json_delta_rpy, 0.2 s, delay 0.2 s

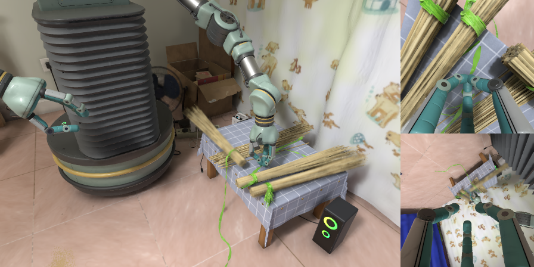R 450 -120 529, 13 76 -64, -40 63 67, 36, tips 0 -26 147, 22 13 147, -22 13 147. L 568 401 261, 13 2 -99, -43 -90 -8, 0, tips 0 7 146, 5 -2 147, -4 -2 146. Camera 1063 -102 834, -74 38 -56, 47 88 -2

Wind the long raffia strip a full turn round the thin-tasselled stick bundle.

{"right": {"grip": 0.26}, "left": {"position": {"x": 0.1, "y": 3.5, "z": 0.4}, "rotation": {"roll": -1.9, "pitch": -0.4, "yaw": 11.7}, "grip": 0.36}}
